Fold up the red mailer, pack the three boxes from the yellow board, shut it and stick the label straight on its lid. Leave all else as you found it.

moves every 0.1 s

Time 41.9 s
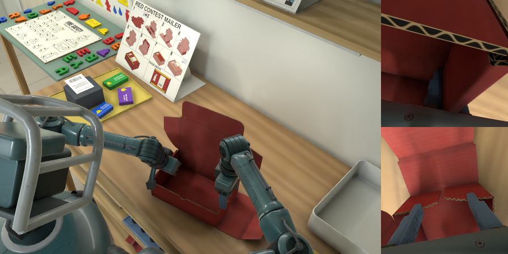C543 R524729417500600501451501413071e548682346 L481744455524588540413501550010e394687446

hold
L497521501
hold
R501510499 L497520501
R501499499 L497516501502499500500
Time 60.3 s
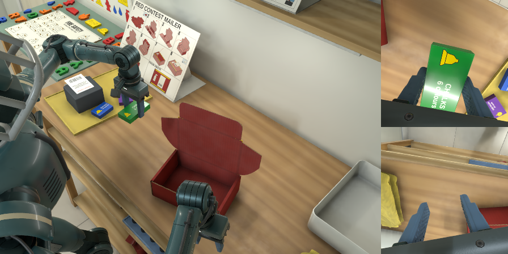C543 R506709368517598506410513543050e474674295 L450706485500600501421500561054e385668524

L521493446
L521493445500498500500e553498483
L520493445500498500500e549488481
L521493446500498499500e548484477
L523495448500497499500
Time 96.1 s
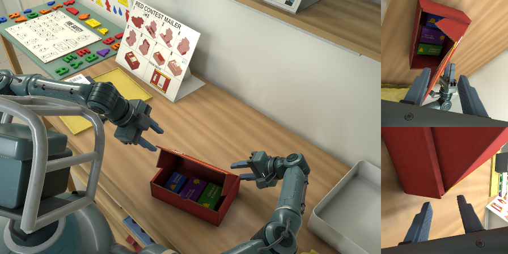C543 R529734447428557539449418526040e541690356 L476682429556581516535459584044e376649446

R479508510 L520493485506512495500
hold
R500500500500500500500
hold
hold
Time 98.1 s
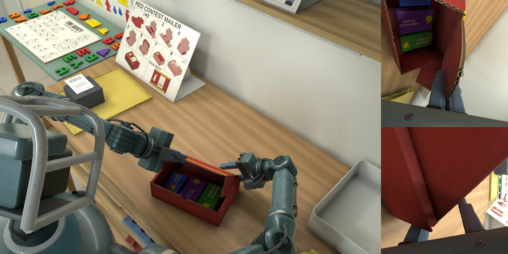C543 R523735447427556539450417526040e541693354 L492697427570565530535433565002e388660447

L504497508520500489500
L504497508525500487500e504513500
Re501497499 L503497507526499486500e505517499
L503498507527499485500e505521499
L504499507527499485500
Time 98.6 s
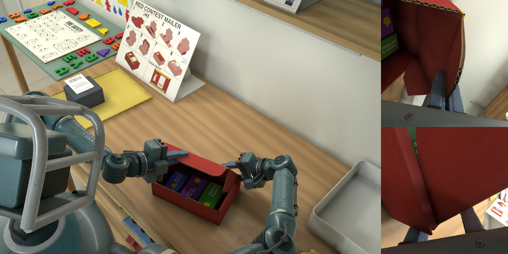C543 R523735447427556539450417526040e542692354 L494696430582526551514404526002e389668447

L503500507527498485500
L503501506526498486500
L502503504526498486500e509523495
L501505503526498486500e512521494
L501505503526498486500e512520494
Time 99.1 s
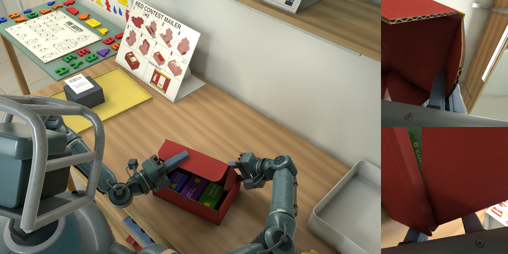C543 R523736447427556539450417526040e542692354 L495697432583476551487404476002e392681445

R500500500499501500500 L501505503523498487500e512517494
R500500500 L501503502514498492500
hold
hold
L500500502498498501500
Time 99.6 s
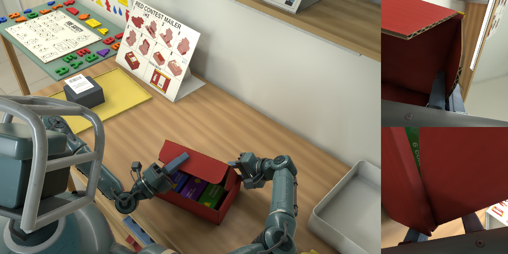C543 R523735447427556539451417527040e542692354 L495698432579460546478411460002e395685443

L500498502491498505500
L500497502483498509500
L500496502480498511500e493488504
L499497501479499511500e494485504
L499497501479499511500
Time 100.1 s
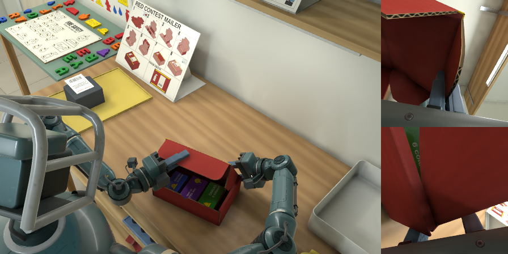C543 R523735447427556539451417527040e542692354 L495696431584493554496400493002e391679445

L499497501479498511540
L500496502477498512540e497478504
L500496502477499512540e498473503
L500496500486500507540
L500498499495500502533
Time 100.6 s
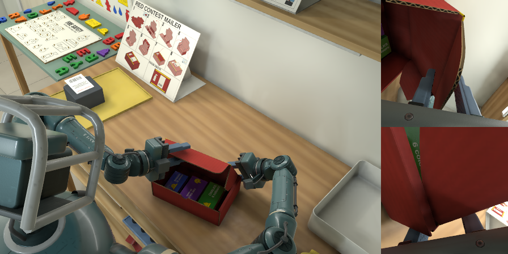C543 R523736447427556539451417527040e542692354 L495694432581527551514405527035e389668447

hold
hold
hold
hold
hold
L501501496490496509500
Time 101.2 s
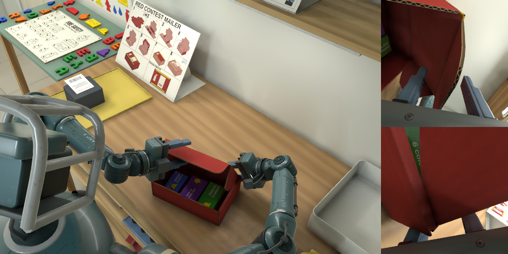C543 R523736447427556539451417527040e542692354 L495694432581527551514405527055e389668447

L502501491479491518500
L502499487476490521500
L501499486476491522500
L501498487477491523500
L502496486478491525500
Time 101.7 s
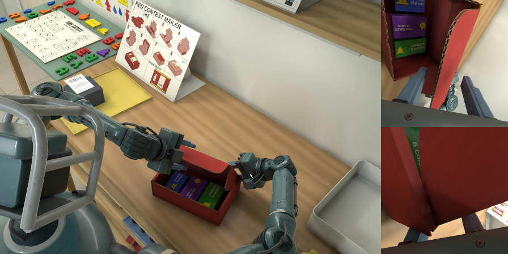C543 R523736447427556539451417527040e542692354 L496694426553574542538435567055e403657444

L504493485480491526500
L505489485483492526500
L507485490491495519500
L512483499498497510500
L521494515500498504500
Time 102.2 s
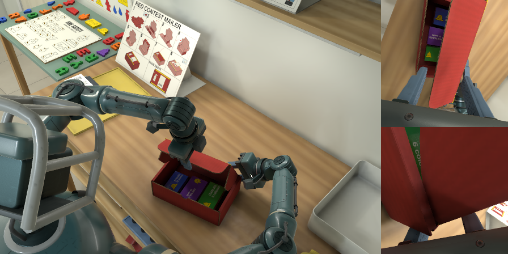C543 R523736447427556539451417527040e542692354 L500687420515595526547470583055e422648434

L528507525e517499488
L519515517e510505494
L505516503e503507500
L497518494
L495521492501500499500
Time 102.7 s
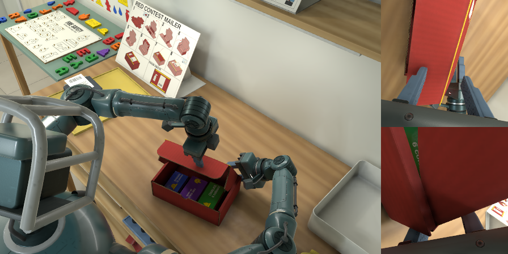C543 R523735447427556539451417527040e542692354 L506693425514596526546471584055e427651431

L496524494502500499500
L497524496502500499500
L498525498502500499500
L500526500503500499500
L500526500504500498500
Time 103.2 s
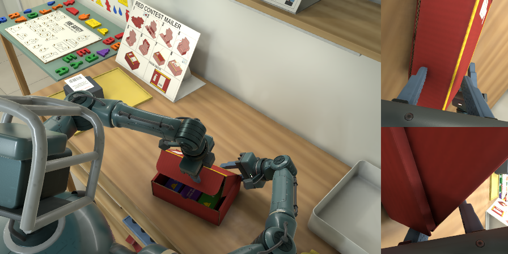C543 R523735447427556539451417527040e542692354 L505706423516594529546467583055e426657433

L499525500504500498500
L499525499503500498500
L499525498
L499526498
L498524498500500500520
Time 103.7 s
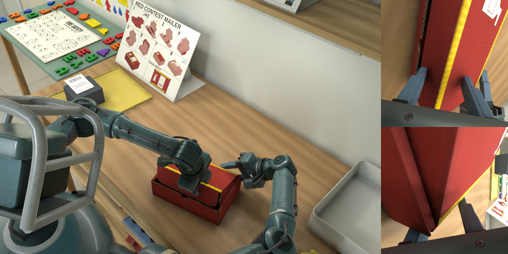C543 R523735447427556539451417527040e542692354 L504720421518593532545463581055e425664434

L497518495497500502500
L496513493492500505500e501506499
L495513492490500506500e501506499
L496515493490500505500
L497515494491500505500
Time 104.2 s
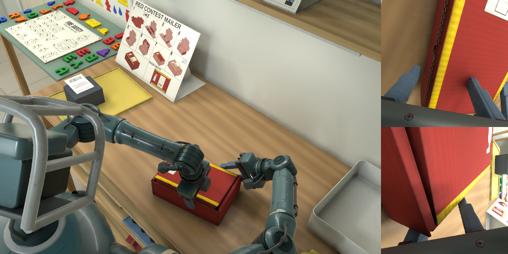C543 R523736447427556539451417527040e542692354 L502728417511597520547477585076e425669433

L498513497493500504500
L499508498
hold
hold
R512494501500501499500 L496482502499496497464
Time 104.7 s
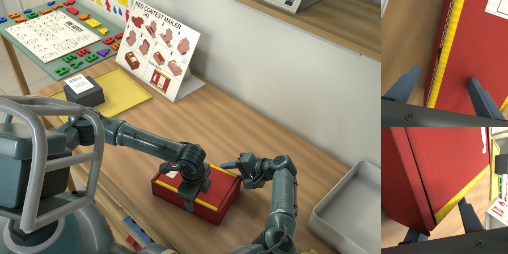C543 R523736447427556539451417527040e542692354 L502730417509598515548482586076e426671433

R523486500499502497500 L491460506499491493500
R524480495497502495500 L484450513499484486500
R520479489496501493500 L475456517497479482471
R518478485495500492500 L465469520492478485500e444494523
R517477484495500492500 L457483520487481490500
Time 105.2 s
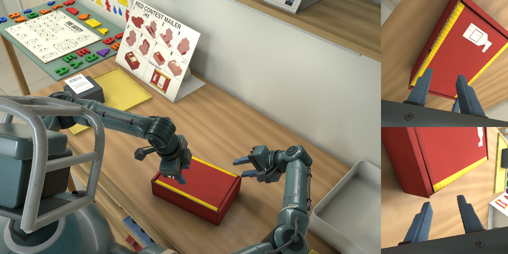C543 R534726443435566538443425533040e547684351 L490709424528595515515480597034e405664444

R518477484495500492500 L452494518483485494500
R517478484495500492500 L449501516480487497500
R516479482496498491500 L448504516479488499500
R514480480497495490490e509479489 L448504516479489499500
R511483478498491489500e508480489 L449503516479489498500
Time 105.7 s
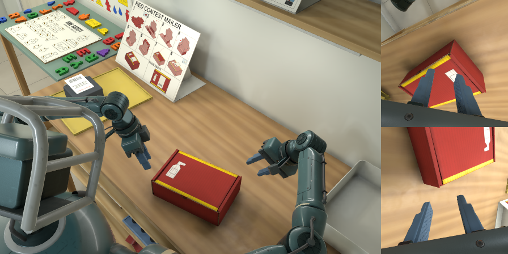C543 R543714433446579530430439536040e553674344 L462708433534593489489516598032e370672446

R508486476499487488500e506487488 L449503516479489498500
R505490476501484488500 L449503517479489499500
R502493476502482489500 L450502517480489499500
R500497477502481489500 L450502517480489498500
R499498478503481490500 L450501517479489498500
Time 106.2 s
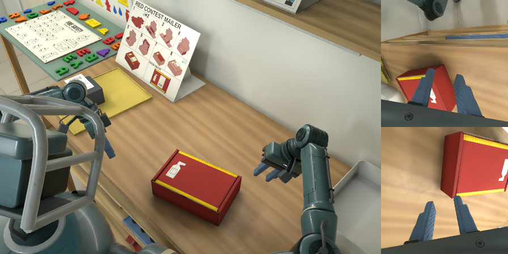C543 R546709419458589518411456510030e556669336 L434709443543582462471553580032e341674435

R498498478503481490500 L450501517479489499500
R499498479503481490500 L450501517480489499500
R499499479502481490500 L450501518480489498500e480494484
R499498479502481490500 L451501519479489498500e485495487
R499498479503481490500 L451500519479489499500e491498492
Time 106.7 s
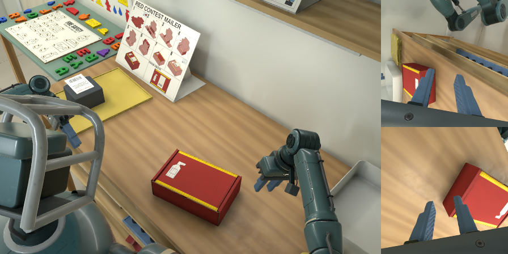C543 R545708407472595510407475474030e558667328 L406710453556560443460580545032e328672425

R499498479503481490500 L450500519480489499500
R499498480503481490500 L451501519480489499500
R499498481502483491500 L454501518481490499500
R500499488501490495500 L472501510488494499500
hold
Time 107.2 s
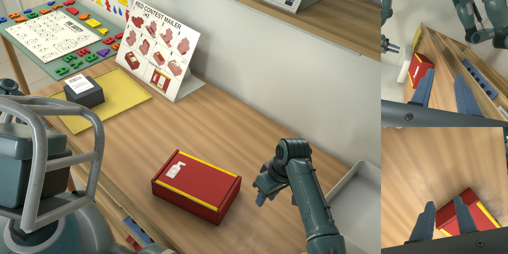C543 R545707397485598509417492445030e559666319 L382710462569538438457590508032e327674424

R500501500500499500500
hold
hold
hold
hold
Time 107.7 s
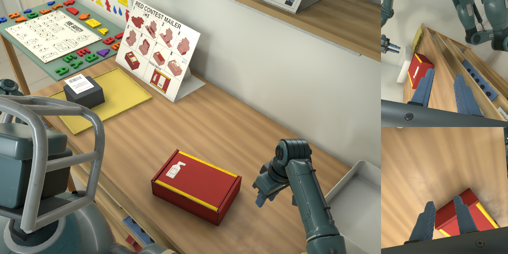C543 R545707397485598508417492444030e559666319 L382710462569538438457590508032e327674424

B500503498
B500506497
L499500501 B500508495
B500509494
B500511493
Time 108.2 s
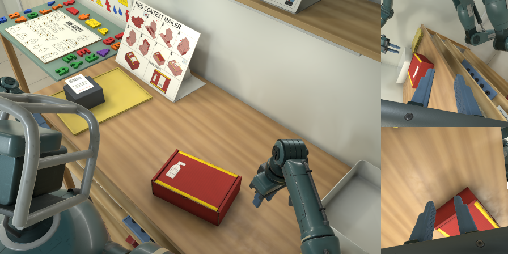C543 R542707397485598509416492446030e556666319 L381710465567538437457590508032e326674427

B500514491
B500516490
B500518489
B500520488
B500522486
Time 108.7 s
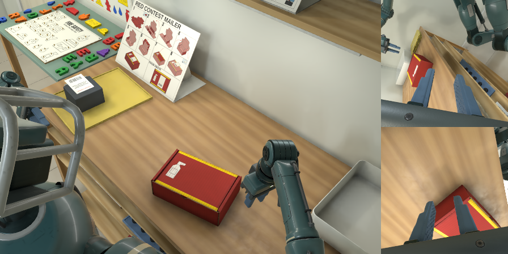C543 R536707397485598509414492449030e547666318 L378710471565538434458590510032e322674436

B500523485
B500525484
B500526483
B500528482
B500530481
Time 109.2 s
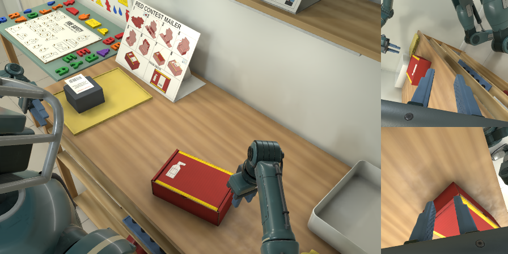C543 R528707397486598510411492455030e534666317 L375710481560538430458590513032e316674449

B500531481
B500532480
B500534479
B500535478
B501536477
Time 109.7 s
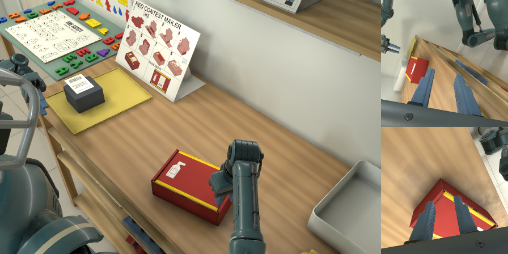C543 R517707398487598511408492462030e517666318 L371710495554538425460590516032e310674467

B501536477
B500537476
B500538476
R500499500 B500539476
B501539475
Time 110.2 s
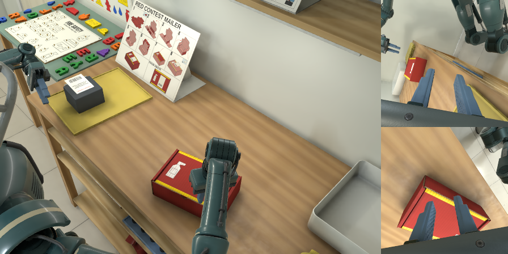C543 R505707400488598513405492471030e497666321 L368710510547538420461590520032e305674488

B501539475
B500540475
B500540475
B500540475
B501539475
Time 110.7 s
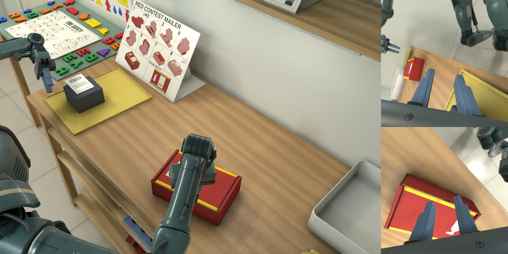C543 R492707404489598514402492481030e477666325 L367710526539538416463590524032e302674510

B501539475
B500539476
B500538476
B500537476
B500537476
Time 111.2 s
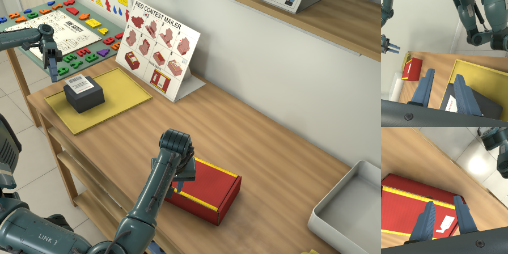C543 R480707408490598515401492490030e458666331 L368710542531538413466590527032e302674532

B500536477
B501535478
B501534479
B500533480
B500531480
